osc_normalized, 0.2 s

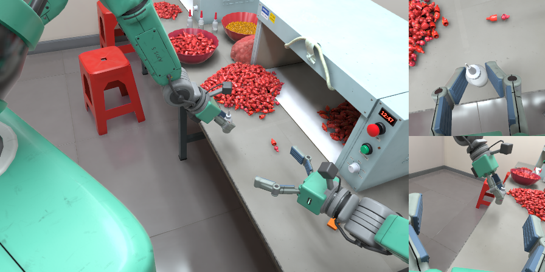R 491 -140 168, 11 99 -9, 99 -12 -5, 116. L 609 60 89, 59 -35 -73, -52 -86 0, 26. Camera 32 -277 699, 57 41 -71, 62 -78 5

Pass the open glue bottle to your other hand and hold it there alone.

[0.159, 0.160, -0.094, -0.005, -0.023, -0.195, -0.31, 0.041, -0.068, 0.134, 0.001, 0.000, -0.022, 0.60]
